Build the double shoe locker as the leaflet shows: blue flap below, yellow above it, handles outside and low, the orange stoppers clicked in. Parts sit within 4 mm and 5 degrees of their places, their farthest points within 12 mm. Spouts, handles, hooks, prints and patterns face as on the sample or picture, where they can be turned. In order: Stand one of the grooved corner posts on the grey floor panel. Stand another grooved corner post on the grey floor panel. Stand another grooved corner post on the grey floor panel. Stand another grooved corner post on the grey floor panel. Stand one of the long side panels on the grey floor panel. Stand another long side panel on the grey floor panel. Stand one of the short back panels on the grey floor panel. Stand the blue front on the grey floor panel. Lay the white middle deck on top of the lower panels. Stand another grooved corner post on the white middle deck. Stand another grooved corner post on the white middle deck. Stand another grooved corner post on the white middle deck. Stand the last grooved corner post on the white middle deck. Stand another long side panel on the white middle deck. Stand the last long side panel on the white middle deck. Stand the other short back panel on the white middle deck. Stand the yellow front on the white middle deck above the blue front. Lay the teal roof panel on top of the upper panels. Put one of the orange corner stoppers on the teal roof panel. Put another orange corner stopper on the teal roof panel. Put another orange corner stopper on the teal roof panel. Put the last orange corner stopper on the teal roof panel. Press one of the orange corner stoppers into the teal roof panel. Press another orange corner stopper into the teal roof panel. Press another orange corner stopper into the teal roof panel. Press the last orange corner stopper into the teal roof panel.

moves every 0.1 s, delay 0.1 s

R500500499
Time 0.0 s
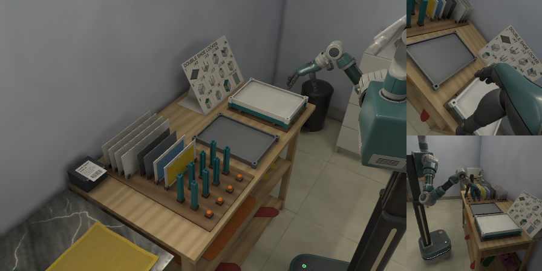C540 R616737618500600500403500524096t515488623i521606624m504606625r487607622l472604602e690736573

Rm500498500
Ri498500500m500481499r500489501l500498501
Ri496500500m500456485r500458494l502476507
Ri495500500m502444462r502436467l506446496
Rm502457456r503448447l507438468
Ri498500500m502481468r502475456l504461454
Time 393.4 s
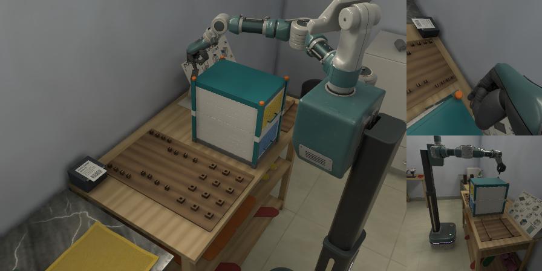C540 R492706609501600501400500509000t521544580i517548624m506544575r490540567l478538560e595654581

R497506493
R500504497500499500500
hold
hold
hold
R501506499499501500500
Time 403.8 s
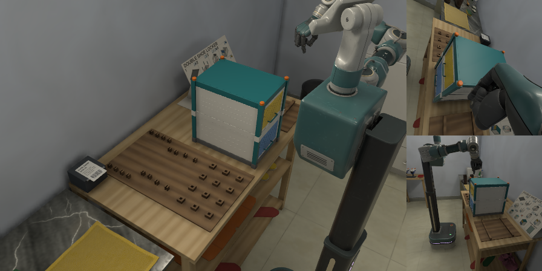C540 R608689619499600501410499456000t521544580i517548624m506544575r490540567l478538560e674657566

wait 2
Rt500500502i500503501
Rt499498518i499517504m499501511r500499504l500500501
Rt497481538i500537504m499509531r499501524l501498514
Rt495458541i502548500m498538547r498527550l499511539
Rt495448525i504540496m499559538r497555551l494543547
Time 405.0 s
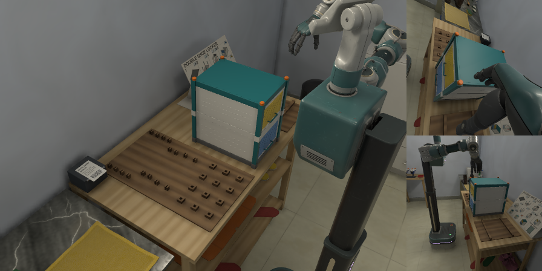C540 R609688619499600501410500456096t515490623i521602625m504605625r487604623l472600605e674657566

hold
hold
hold
hold
hold
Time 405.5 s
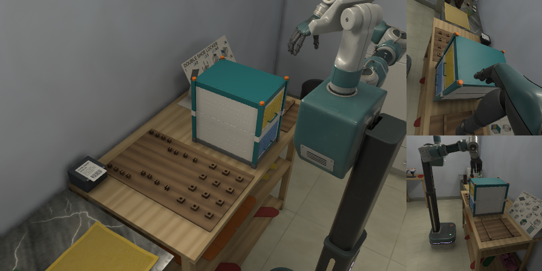C540 R609688619499600501410500456096t515488623i521602625m504606625r487607621l472602604e674657566

hold
hold
hold
hold
hold
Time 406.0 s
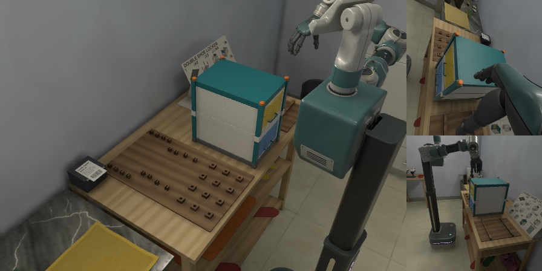C540 R609688619499600501410500456096t515488623i521602625m504606625r487607621l472602604e674657566

done
